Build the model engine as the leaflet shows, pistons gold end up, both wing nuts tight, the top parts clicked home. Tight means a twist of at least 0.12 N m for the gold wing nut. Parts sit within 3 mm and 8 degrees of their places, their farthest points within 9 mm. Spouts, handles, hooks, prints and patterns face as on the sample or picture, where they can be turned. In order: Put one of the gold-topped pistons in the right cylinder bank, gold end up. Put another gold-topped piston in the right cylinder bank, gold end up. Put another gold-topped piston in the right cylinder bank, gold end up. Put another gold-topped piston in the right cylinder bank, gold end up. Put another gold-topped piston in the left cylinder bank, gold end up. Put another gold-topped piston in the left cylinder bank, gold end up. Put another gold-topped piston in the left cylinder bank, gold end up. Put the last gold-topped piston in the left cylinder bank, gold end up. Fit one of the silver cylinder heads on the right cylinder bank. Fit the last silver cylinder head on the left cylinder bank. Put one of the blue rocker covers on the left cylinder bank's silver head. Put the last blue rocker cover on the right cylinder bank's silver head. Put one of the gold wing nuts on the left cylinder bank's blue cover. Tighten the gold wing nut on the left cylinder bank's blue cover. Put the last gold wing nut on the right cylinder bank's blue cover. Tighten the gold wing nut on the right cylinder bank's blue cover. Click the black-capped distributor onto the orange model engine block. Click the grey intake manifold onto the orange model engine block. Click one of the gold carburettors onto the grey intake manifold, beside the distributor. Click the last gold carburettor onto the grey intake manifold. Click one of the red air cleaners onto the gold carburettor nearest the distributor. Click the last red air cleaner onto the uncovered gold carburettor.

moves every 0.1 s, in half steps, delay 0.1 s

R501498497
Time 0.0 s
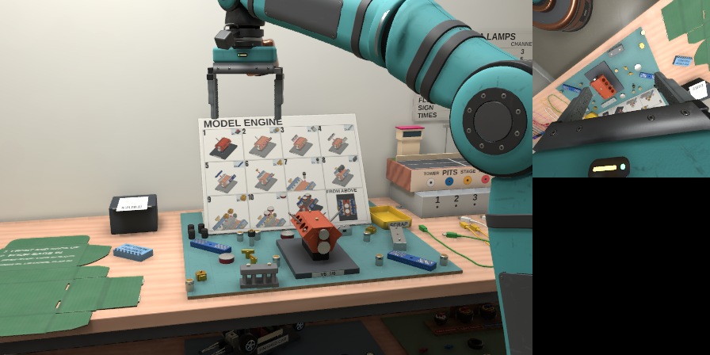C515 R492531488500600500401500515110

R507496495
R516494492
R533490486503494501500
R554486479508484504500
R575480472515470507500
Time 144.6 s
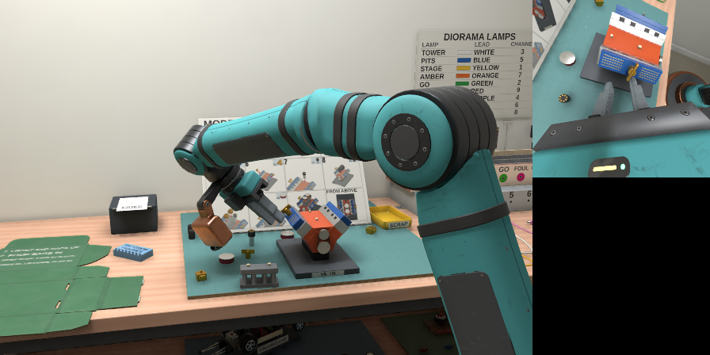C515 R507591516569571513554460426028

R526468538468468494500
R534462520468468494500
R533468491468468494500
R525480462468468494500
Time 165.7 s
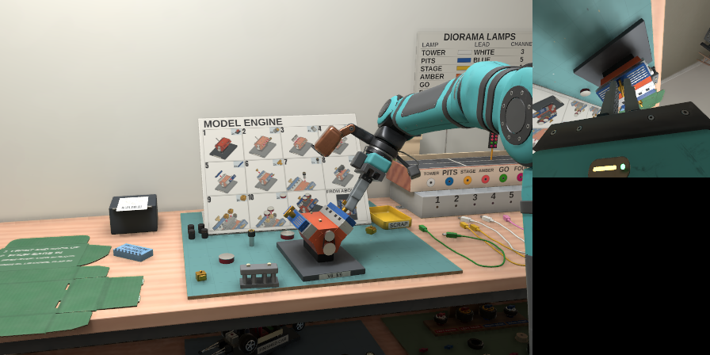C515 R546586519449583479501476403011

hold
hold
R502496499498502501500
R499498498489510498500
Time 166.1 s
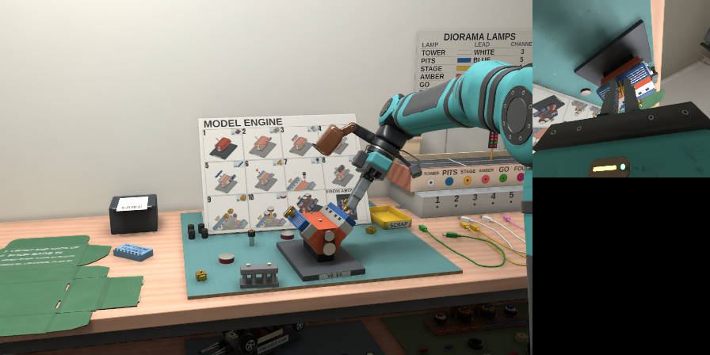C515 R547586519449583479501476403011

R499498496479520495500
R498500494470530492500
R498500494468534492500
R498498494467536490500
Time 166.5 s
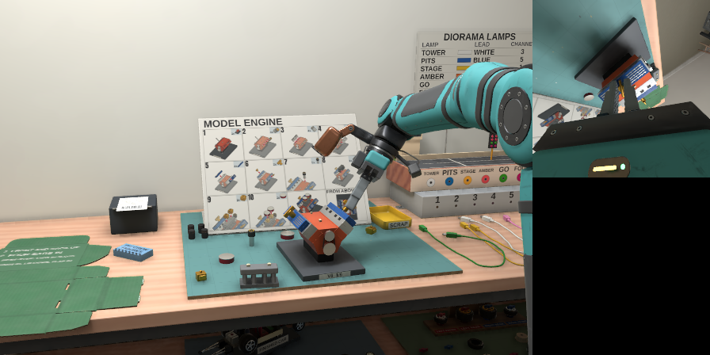C515 R546586519449582475489465407011

R498498494467534490500
R498498494465534491500
R496500495465534491500
R496500495466536493500
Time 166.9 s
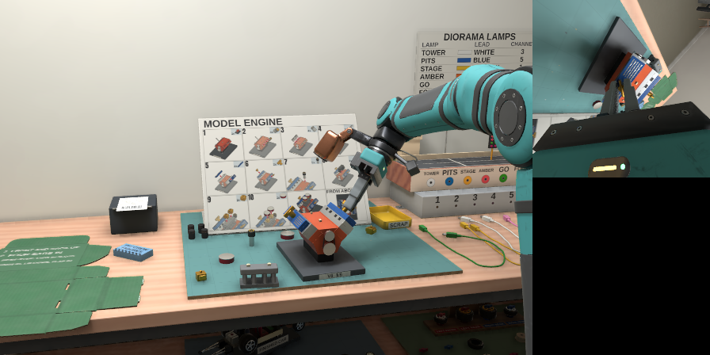C515 R546586519447580470470450419011

R498500494465536491500
R499498496465536491500
R499498496465536491500
R499498496467534490500
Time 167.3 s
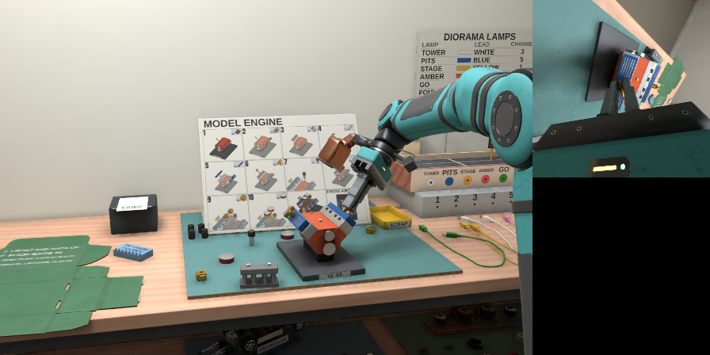C515 R546586519445576466452438438011

R499498496467534490500
R499498496467534490500
R496498495465536491500
R496498495465536491500
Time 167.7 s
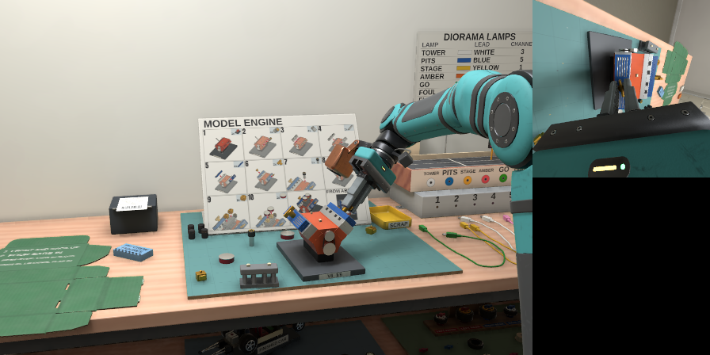C515 R546586518442572463439431461011

R497498497468534492500
R499498496477524493500
hold
R499500496
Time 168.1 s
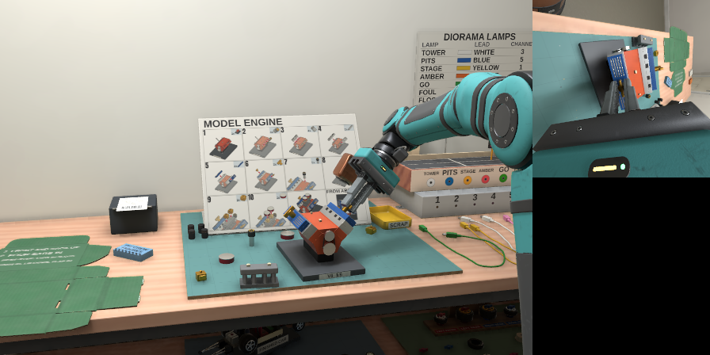C515 R545585518438569462431429484011

hold
hold
R501498497500500500517
R501498497503500501500
R502496499509508501500
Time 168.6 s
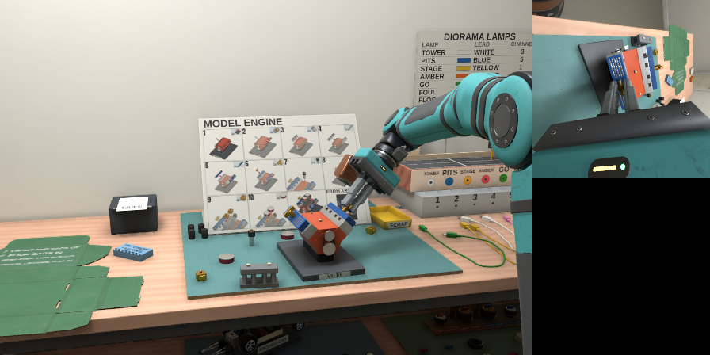C515 R545585518438568461431429486012

R501494504518516502500
R499496504523522505500
R498500505525524506500
R499504504518518504500
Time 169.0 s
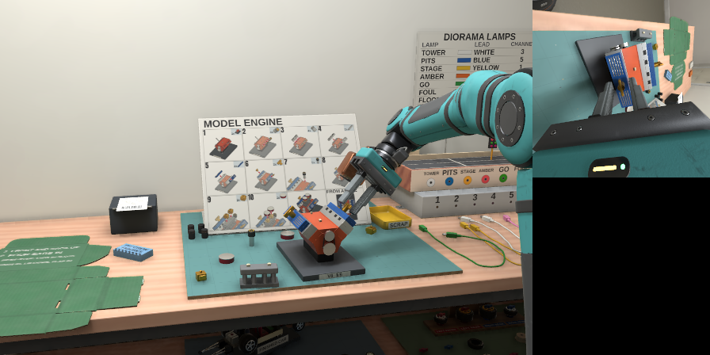C515 R545585519435570470431429485028

R502506506514508504500
R500504525523486505500
R496506544537466508500
R501512546549450513500
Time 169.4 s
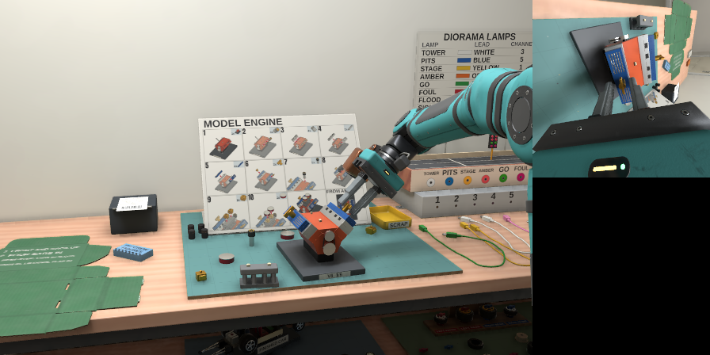C515 R545586520432571481432429482028

R510516535554444515500
R522522509557442516500
R531522485558442516500
R529516467558442516500
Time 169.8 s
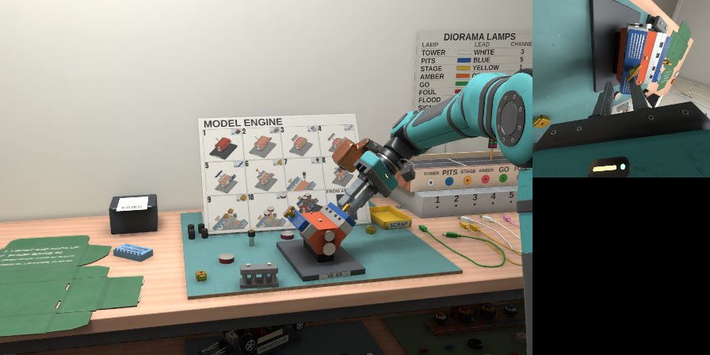C515 R546589527432571481448435445028

R522508459558442514500
R502490463556442514500
R484474472556440514500
R461458486556440514500
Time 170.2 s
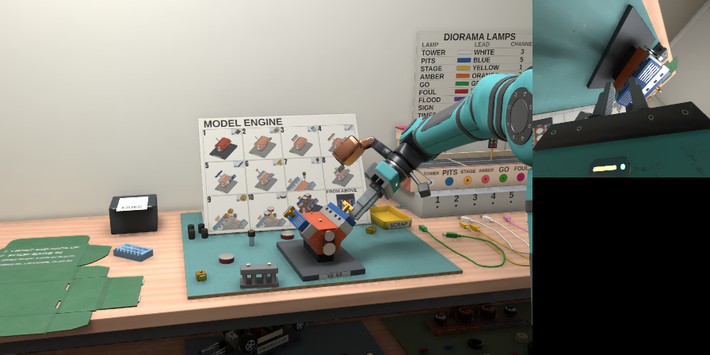C515 R549591522432571482475455414027

R448448497558440514500
R446450510558440516500
R454460520557440516500
R474480530557442516500
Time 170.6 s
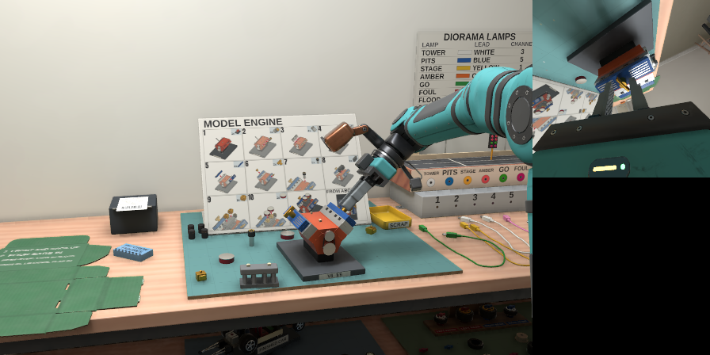C515 R543584520432571482509484402028

R493500534557442516500
R513518531557442516500
R527530522556442514500
R532530506556440514500
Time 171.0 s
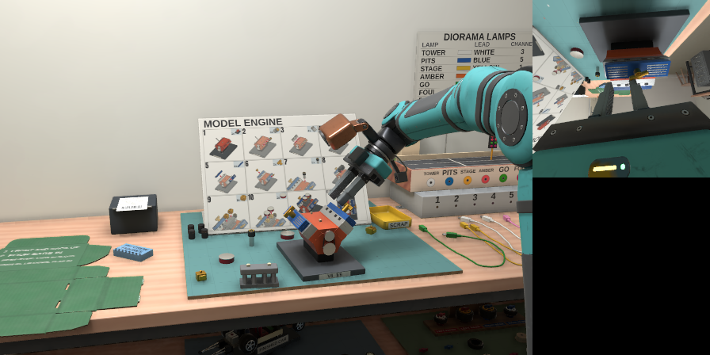C515 R540583526432571482540516410028

R526520484558440514500
R516502461558440514500
R504488446556444514500
R503484453539460510500
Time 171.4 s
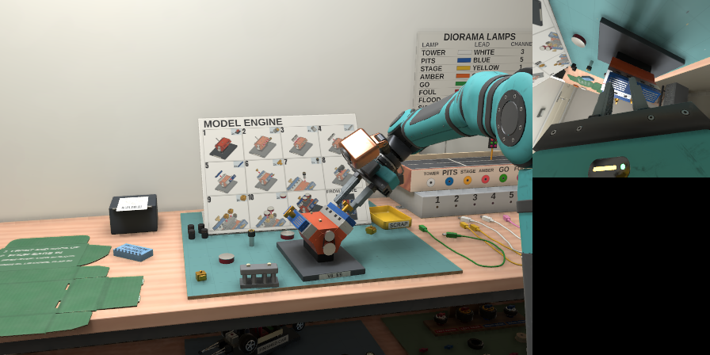C515 R544587525432571482563545437027

R503492467
hold
R504500494503496501472
R501498497500498500500
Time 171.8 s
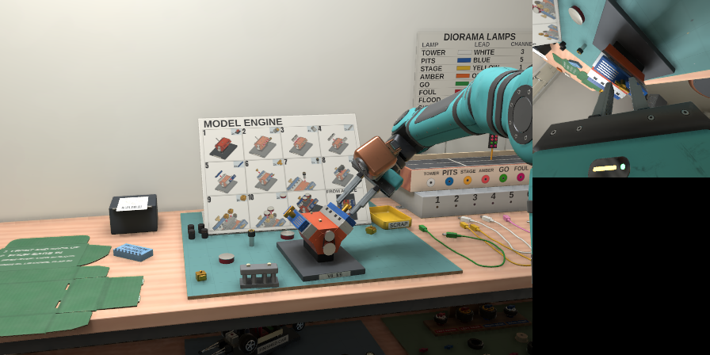C515 R544586519432571482570557458028

hold
hold
hold
hold
R499496498470532492500
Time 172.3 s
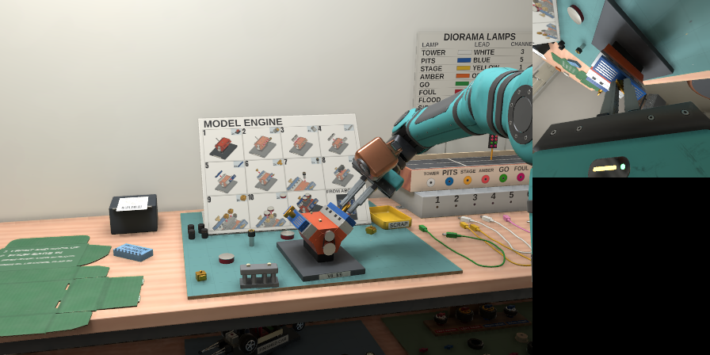C515 R544586519432571481571557458010

R499496498437564484500
R499496498412592478500
R501496497405602476500
R501496497402604475500
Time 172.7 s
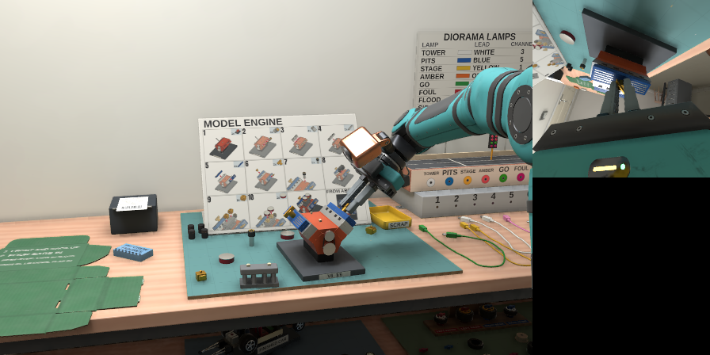C515 R544586519432571481554532422010

R501498497400604475500
R501498497400604473500
R501498497400606473500
R501498497400606473500
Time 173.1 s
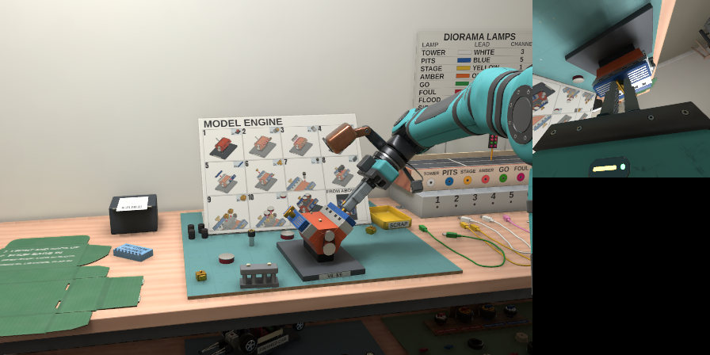C515 R544586519432571481502476403010

R501496497400606473500
R501496497400604473500
R501496497400604473500
R501496497400604473500
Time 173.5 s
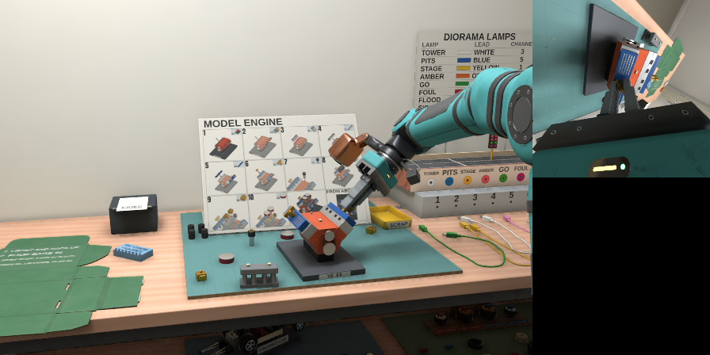C515 R544586519432571481448435445010

R501496496400604473500
R501496496400604473500
R501496496400604473500
R501496496397604472500
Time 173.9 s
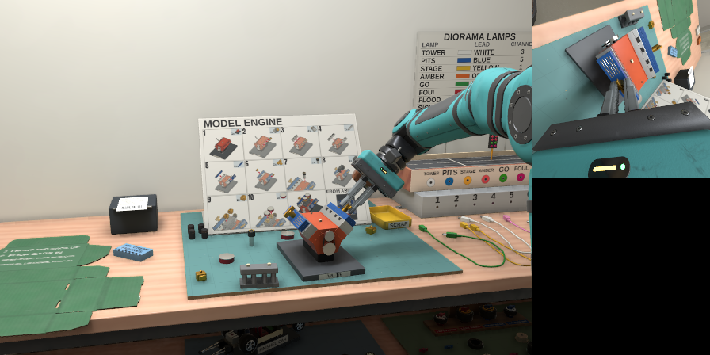C515 R544586519431570482427435521010

R501496496397604472500
R501496496398604474500
R501496496398604474500
R501494496398604474500
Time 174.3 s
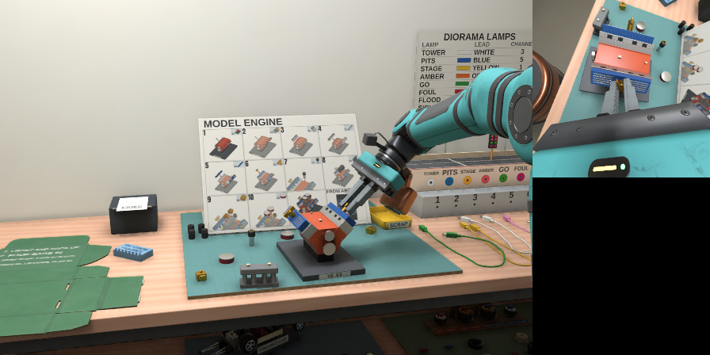C515 R544586519432571482453476585010

R501494497398604474500
R499494498398604474500
R499494498398604474500
R499494498400604473500
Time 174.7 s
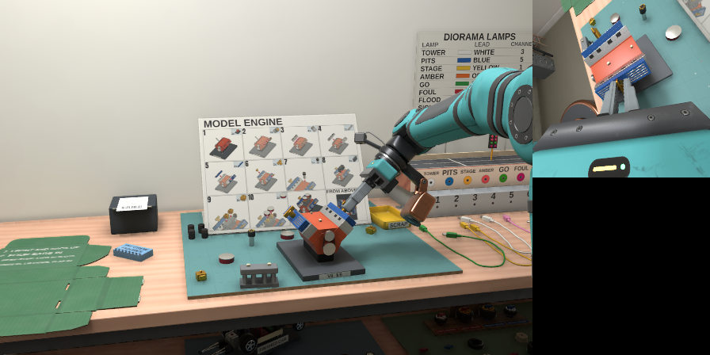C515 R544586519432571482509532594010

R499494498400604473500
R499494498400604473500
R499494498403600477500
R499496498429572484500
